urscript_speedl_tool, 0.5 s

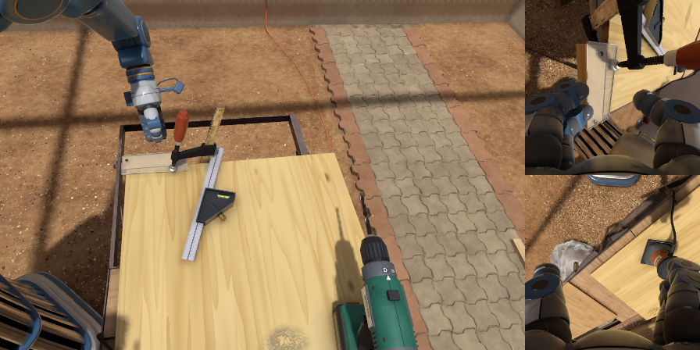R -253 394 -105, 0 100 0, 58 0 82, 115, tips 0 -72 116, 15 70 117, -15 70 117. L -198 626 556, 25 71 -65, 26 -70 -66, 46, tips 0 34 115, 15 -35 116, -15 -35 116. Camera 1528, 7 81 58, 100 -8 0

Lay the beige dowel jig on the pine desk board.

speedl(in_tool([0.000, 0.000, 0.000, 0.00, 0.00, 0.00]), a=5) # right
rq_move(0) # right
set_thumb([0.000, 0.000, 0.000]) # right
set_index([0.000, 0.000, 0.000]) # right
set_middle([0.000, 0.000, 0.000]) # right
speedl(in_tool([0.030, -0.097, 0.055, -0.01, 0.00, 0.00]), a=5) # left
rq_move(126) # left
set_thumb([0.000, 0.000, -0.002]) # left
set_index([0.000, 0.000, 0.000]) # left
set_middle([0.000, 0.000, 0.000]) # left
